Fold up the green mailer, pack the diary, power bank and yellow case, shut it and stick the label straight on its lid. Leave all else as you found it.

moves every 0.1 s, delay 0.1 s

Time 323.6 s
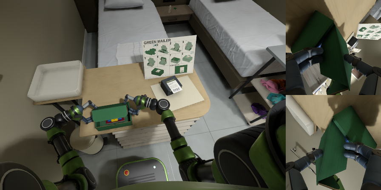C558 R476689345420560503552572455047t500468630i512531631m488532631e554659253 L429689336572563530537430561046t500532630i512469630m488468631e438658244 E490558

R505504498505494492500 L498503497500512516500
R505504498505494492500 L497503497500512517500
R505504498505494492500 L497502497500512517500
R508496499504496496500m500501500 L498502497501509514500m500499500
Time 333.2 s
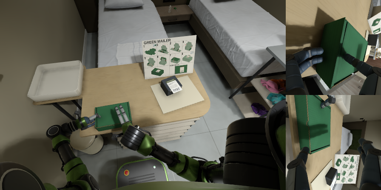C558 R477673321462548579479412543117t500431646i512565647m488565647e568657248 L427705331550572549571434525047t500533630i512469630m488469631e444659237 E490558

R569511538496498497500t500510499i500489499m500489499
R572512539t500511500i500489500m500489500
R572512539497499499500t500511500i500488500m500488500
R572514538t500512500i500488500m500488500 Lt500495499
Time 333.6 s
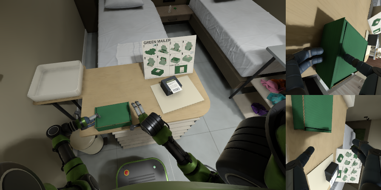C558 R499677334461553576476415547091t500444646i512552647m488552647e569655235 L427705331550572549571434525046t500532629i512469630m488469631e444659237 E490558

R572515539498500500500t500511500i500488500m500488500
R572517539499501501500t500511500i500488500m500488500
R572518540501501502500t500511500i500488500m500488500
R572519539502502502500t500512500i500488500m500488500
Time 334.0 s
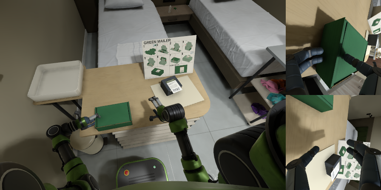C558 R524683347460553575477415548064t500457646i512539647m488539647e558655231 L427705331550572549571434525046t500532629i512469630m488469631e444659237 E490558

R572520539503502502500t500512500i500488500m500488500
R571520539504503502500t500512500i500488500m500488500
R571521539505503502500t500512500i500495500m500495500 Lt500495500
R571522539506504501500t500506500i500495500m500495500
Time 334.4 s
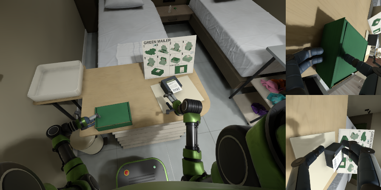C558 R547690360459549577481413545038t500471646i512526647m488526647e550658241 L427705331550572549571434525046t500532629i512469630m488469631e444659237 E490558

R571523538507505500500t500501500i500499500m500499500
R559520532507505500500t500505498i500494499m500494499 Lt500496499
R537512520t500502500i500498500m500498500 Lt500496499
Rt500506498i500497499m500497499
